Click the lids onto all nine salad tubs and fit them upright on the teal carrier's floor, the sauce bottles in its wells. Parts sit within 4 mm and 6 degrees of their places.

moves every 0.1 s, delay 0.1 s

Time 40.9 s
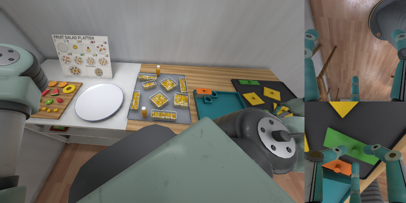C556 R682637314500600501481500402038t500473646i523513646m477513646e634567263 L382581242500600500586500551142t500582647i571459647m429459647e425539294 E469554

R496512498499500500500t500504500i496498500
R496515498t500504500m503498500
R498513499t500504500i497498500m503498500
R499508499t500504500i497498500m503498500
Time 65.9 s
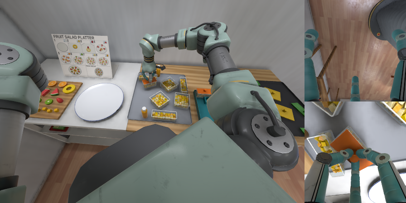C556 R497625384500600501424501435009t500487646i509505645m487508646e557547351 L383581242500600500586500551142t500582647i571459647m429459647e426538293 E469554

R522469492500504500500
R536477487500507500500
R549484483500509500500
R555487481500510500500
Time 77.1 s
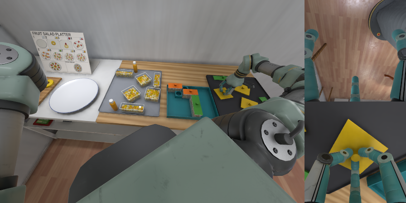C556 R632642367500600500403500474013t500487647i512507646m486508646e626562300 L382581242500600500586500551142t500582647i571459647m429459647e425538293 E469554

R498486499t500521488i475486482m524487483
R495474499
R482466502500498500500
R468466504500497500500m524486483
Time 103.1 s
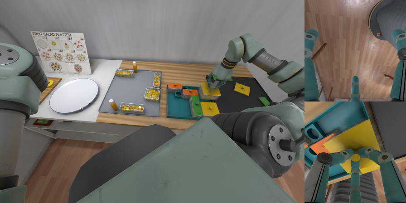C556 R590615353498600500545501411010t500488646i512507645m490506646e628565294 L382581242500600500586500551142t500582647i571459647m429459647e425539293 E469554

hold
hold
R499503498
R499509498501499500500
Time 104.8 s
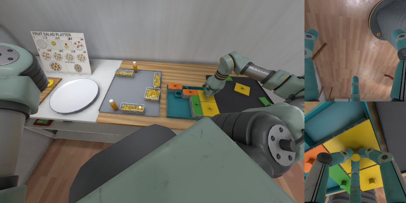C556 R591632354498600501547501412010t500487646i512507645m490506646e628567293 L382581242500600500586500551142t500582647i571459647m429459647e425539294 E469554

R500497499t500501500i499500500m501500500
Rt500498500i501501500m499501500
Rt500497500i502501500m498501500
Rt500497499i503501499m497501499
R500496498t500492500i507504500m492504500
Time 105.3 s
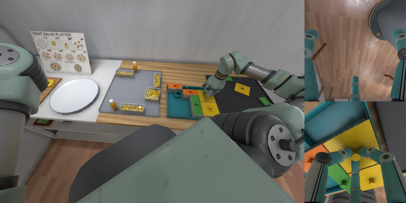C556 R591632354498600501547501412017t500484646i515509646m487508646e629567293 L383581242500600500586500551142t500582647i571459647m429459647e425539293 E469554

R500486498t500490500i510506500m488507500
R502477497i507504501m491505501
R509473494
R519477489t500498501
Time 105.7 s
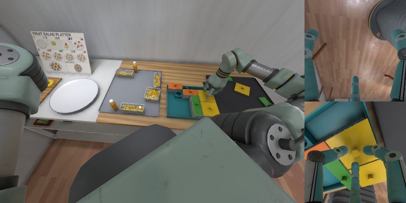C556 R592626353498600501547502412037t500474646i523513646m477513646e629566292 L383581242500600500586500551142t500582647i571459647m429459647e425539293 E469554

R534486482e508504473
R547493476e509506465
R555498472e510504457
R558500470500500499500e508502458
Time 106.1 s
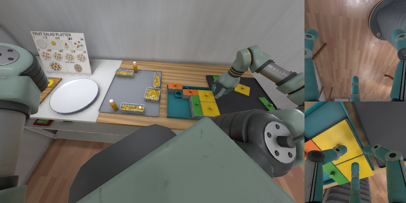C556 R606623346498600501547502412038t500473647i523513646m476514647e632568279 L383581242500600500586500551142t500582647i571459647m429459647e425539294 E469554

R559501470e506500461
R558502471e505497462
R559503471e503497468
R559503471e502496470
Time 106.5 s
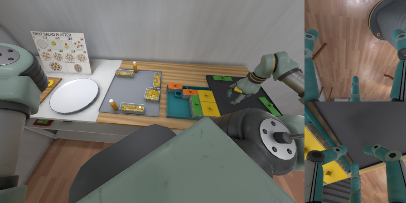C556 R627624336499600501547501412038t500473647i523513646m476514647e634567265 L382581242500600500586500551142t500582647i571459647m429459647e425539294 E469554

R559503470499500499500e501496474
R558504470
R558505470
R558505471
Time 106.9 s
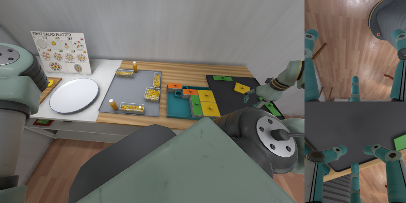C556 R645626327499600500547501412038t500473647i523513646m476514647e634566258 L382581242500600500586500551142t500582647i571459647m429459647e425539294 E469554

R559506470e499498489
R558506471e499501495
R558508470
R557509471
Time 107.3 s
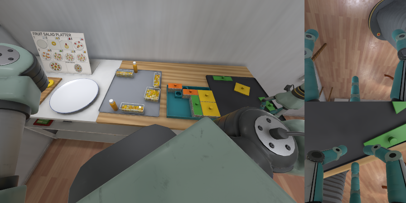C556 R668629316499600500547501412038t500473647i523513646m476514647e634565254 L382581242500600500586500551142t500582647i571459647m429459647e425539294 E469554

R551511474
R543512478500500498500
R529514485
R517514490
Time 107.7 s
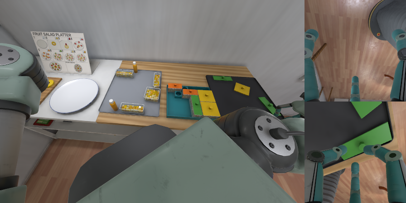C556 R684634307499600500547500412038t500473647i523513646m476514647e634565258 L382581242500600500586500551142t500582647i571459647m429459647e425539294 E469554

R507509495
R502504498
hold
hold
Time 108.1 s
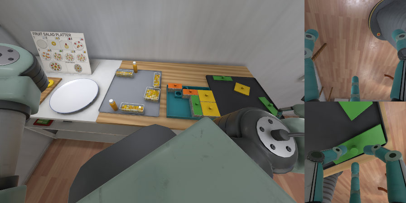C556 R686636307500600500547500412038t500473647i523513646m476514647e634567260 L382581242500600500586500551142t500582647i571459647m429459647e425539294 E469554

hold
R499505499t500506500i496498500m504498500
R498512499
R498516499t500506500i496498500m504497500e498515505
R499514499t500506500i496498500m504497500
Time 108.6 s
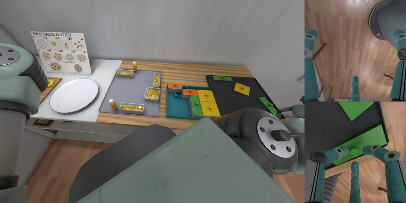C556 R685638307500600500547500412032t500477647i521512646m479512647e634568260 L382581242500600500586500551142t500582647i571459647m429459647e425539294 E469554

Rt500506500i496498500m504497500
Rt500506500i496498500m505498500
Rt500506500i496497500m505498500
R499499499t500506500i496497500m505498500
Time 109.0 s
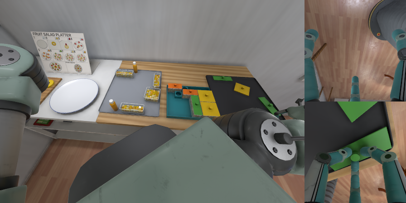C556 R685643307500600500547500412018t500485647i516510647m484509647e633572260 L382581242500600500586500551142t500582647i571459647m429459647e425539294 E469554

Ri496497500m502498500
Rt500503499i499499500m502498499
Rt500510495i489494494m512492493
Rt500517489i479488486m522487485
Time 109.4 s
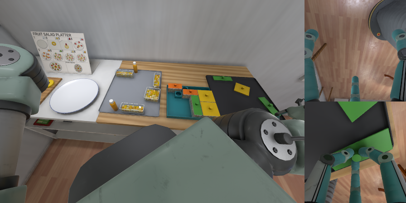C556 R685643307500600500547500412013t500489647i514508647m486508647e633572261 L382581242500600500586500551142t500582647i571459647m429459647e425539294 E469554

Rt500521486i474485481m527484480
R500496498t500520488
R499486499m526485482
R495476500500499500500t500519489i476487483
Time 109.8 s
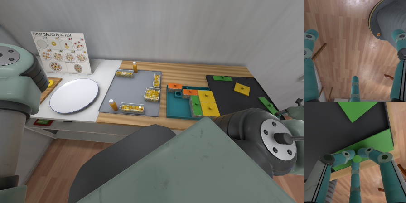C556 R685642307500600500547500412009t500491646i512507646m487508646e633571260 L382581242500600500586500551142t500582647i571459647m429459647e425539294 E469554

R485472506500496500500m525485482
R472475512500493501500
R458480519500490501500e501492489
R448485524500487501500e500497491
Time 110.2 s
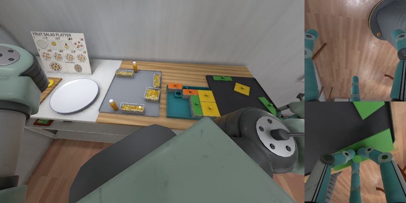C556 R677633311500600500553500415009t500491646i513507646m487508646e634566256 L382581242500600500586500551142t500582647i571459647m429459647e425539294 E469554

R442487528500485500500
R439488528500485501500
R439487528500485501500e501496508
R439488528500485501500e501498514
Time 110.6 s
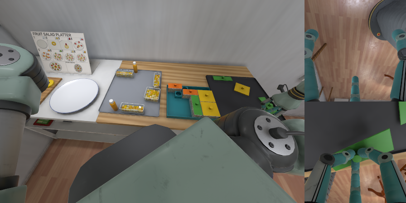C556 R657629321500600499567500426009t500491646i512507646m487508646e634564255 L382581242500600500586500551142t500582647i571459647m429459647e425539294 E469554

R440488528500484501500i475488482e501497518
R440488529500484501500e501496523
R440487528500485501500e500497529
R439487529500485501500e499498533
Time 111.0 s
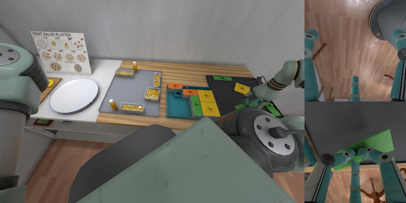C556 R639626331500600499579500438009t500491646i512507645m487508646e635563260 L382581242500600500586500551142t500582647i571459647m429459647e425539294 E469554

R439487528500485501500
R439488528500485501500
R439488528500485501500
R439489528500484501500e492496546
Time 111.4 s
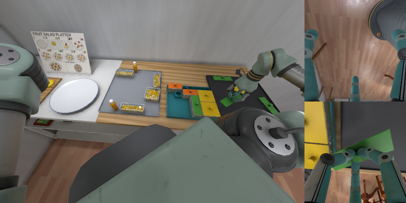C556 R615622343499600499590500456009t500491646i512507645m487508646e634561275 L382581242500600500586500551142t500582647i571459647m429459647e425539294 E469554

R439492528500484501500e488496551
R439495529500484501500e485495553
R439498529501485500500e481492555
R439498529501485500500e477491556
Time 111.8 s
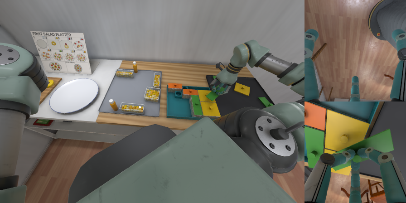C556 R596620352499600498596500472009t500491646i512507645m487508646e631560288 L382581242500600500586500551142t500582647i571459647m429459647e425539294 E469554

R438498528501485501500
R438498528500484501500t500518489i474488482m526486482
R439498528500484501500
R439498528500484501500
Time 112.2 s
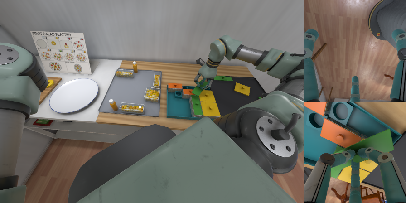C556 R575620363499600499599501490009t500491646i512507646m487508646e623556308 L383581242500600500586500551142t500582647i571459647m429459647e425539293 E469554

R439498529500485501500
R438498529500485501500e452486549
R438498529501484501500
R439498528501484501500
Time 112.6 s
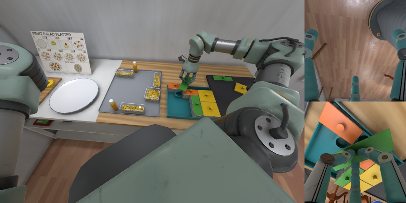C556 R554620374499600497600501509009t500491646i512507646m487508646e608552326 L383581242500600500586500551142t500582647i571459647m429459647e425539293 E469554

R439499528501484501500
R439500528501485501500
R439502528501485501500
R440505527501485501500i474489482
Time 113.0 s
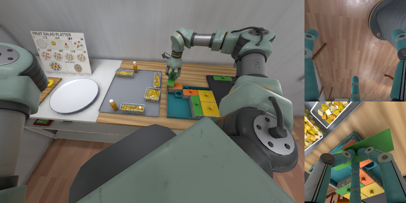C556 R533620385498600498596502528009t500491646i512507646m487508646e590549340 L383581242500600500586500551142t500582647i571459647m429459647e426539293 E469554

R445507525500486501500
R452509522501488500500
R466511515501491500500
R479512508
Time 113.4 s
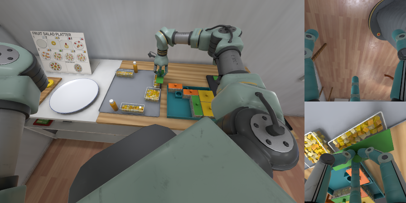C556 R514624394498600497590502543009t500491646i512507645m487508646e570550349 L383581242500600500586500551142t500582647i571459647m429459647e426538293 E469554

R491508503
hold
hold
hold
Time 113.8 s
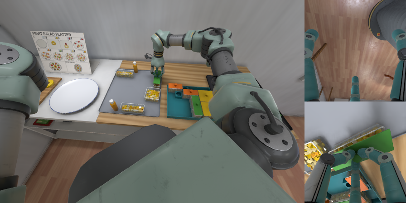C556 R511627396498600498589502546009t500491646i512507645m487508646e563552351 L383581242500600500586500551142t500582647i571459647m429459647e426538293 E469554

hold
R499503498500499499500
R499507498500499498500
R499511497t500517490i473490482
R500512498
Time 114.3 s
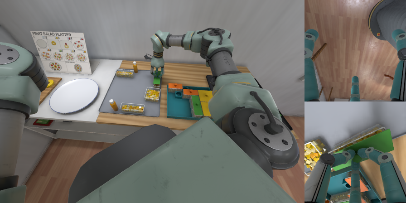C556 R511628396499600498589502546009t500491646i512507645m487508646e562553351 L383581242500600500586500551142t500582647i571459647m429459647e426538293 E469554

R500513498
R500512498
R500511498
R500513498
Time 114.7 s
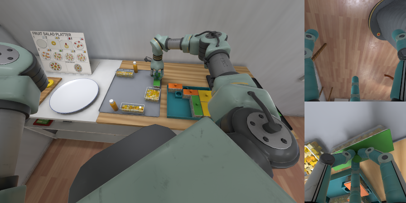C556 R510632396500600498589501546009t500491646i512508645m487508646e561555351 L383581242500600500586500551142t500582647i571459647m429459647e426538293 E469554

hold
Rt500519488i476486483m525485482
R501506499
R501500498
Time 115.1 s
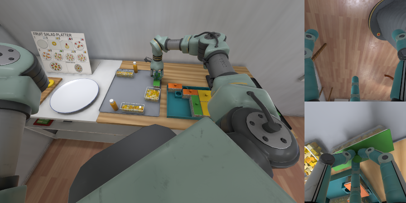C555 R510633397500600499589501546009t500492645i512508645m487508645e561556353 L383581242500600500586500551142t500582647i571459647m429459647e426539295 E469554

R501495498
R500490498
R500486498
R500484498
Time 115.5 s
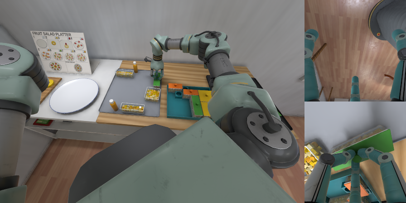C556 R510632396500600498589501546009t500492645i512507645m487508646e562555351 L383581242500600500586500551142t500582647i571459647m429459647e426539293 E469554

R500488497
hold
R500496498
hold
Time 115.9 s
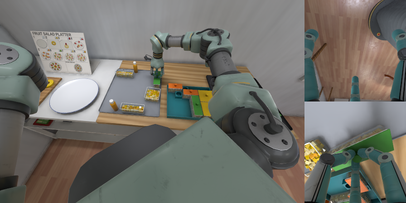C556 R510629396500600498589501546009t500492645i512507645m487508646e562553351 L383581242500600500586500551142t500582647i571459647m429459647e426538293 E469554

hold
hold
R500484498
R500471498
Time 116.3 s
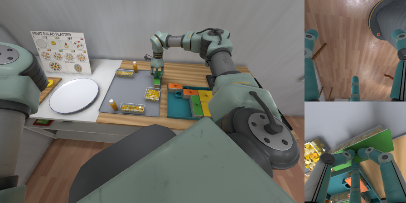C556 R511628395500600498589501546009t500492645i512507645m487508646e562552351 L383581242500600500586500551142t500582647i571459647m429459647e426538293 E469554

R503462498500502500500
R509463496500505499500
R518471494500510499500
R526479491500515500500
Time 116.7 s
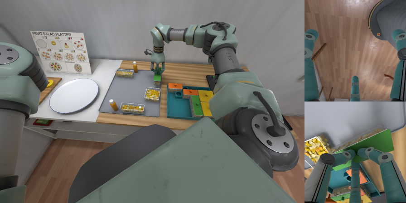C556 R512617395500600498590501543009t500492645i512507645m487508646e566546350 L383581242500600500586500551142t500582647i571459647m429459647e426538293 E469554

R534487490500520500500
R537490489500522500500
R539490488500523500500
R538490487500523500500
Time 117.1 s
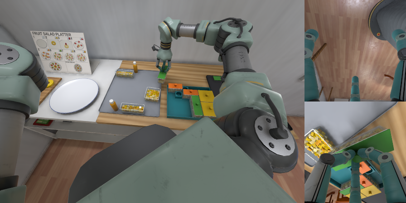C556 R522613392500600498597501524009t500492645i512507645m487508646e575545347 L383581242500600500586500551142t500582647i571459647m429459647e426538293 E469554

R539491488500523499500
R538492488500523499500
R539495488500523499500
R539496488500523500500
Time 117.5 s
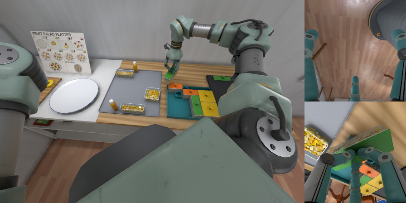C556 R536611389499600498600500497009t500492645i512507645m487508646e587545341 L383581242500600500586500551142t500582647i571459647m429459647e426538293 E469554

R539497488500523500500i475488483
R539497488500523500500
R539498487500523499500
R538498487500522499500
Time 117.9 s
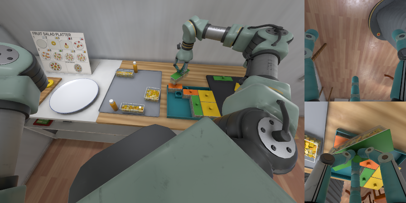C556 R549610385499600498595501469009t500492645i512507645m487508646e599547334 L383581242500600500586500551142t500582647i571459647m429459647e426538293 E469554

R538498488500522500500
R538498488500523500500
R539499489500523500500
R539501488500523499500
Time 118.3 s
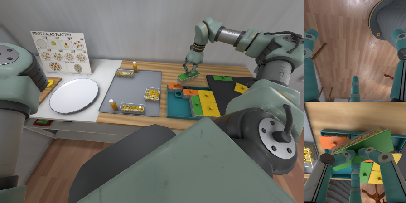C556 R563610381499600499583500444009t500492645i512507645m487508646e608549326 L383581242500600500586500551142t500582647i571459647m429459647e425539293 E469554

R539502488500523499500
R538504488500522499500
R535505489500521500500
R531507490500518500500
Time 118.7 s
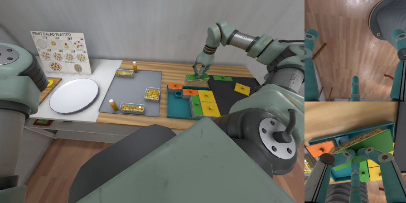C556 R577612377499600499564500423009t500492645i512507645m487508646e616552318 L383581242500600500586500551142t500582647i571459647m429459647e425539293 E469554

R523510492500514500500
R515512494500509499500
R507509496
hold
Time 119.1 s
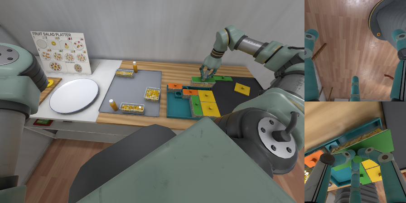C556 R586616375499600499549500413009t500492645i512507645m487508646e620554313 L383581242500600500586500551142t500582647i571459647m429459647e425539293 E469554

hold
hold
R500503499
R500509498500500501500
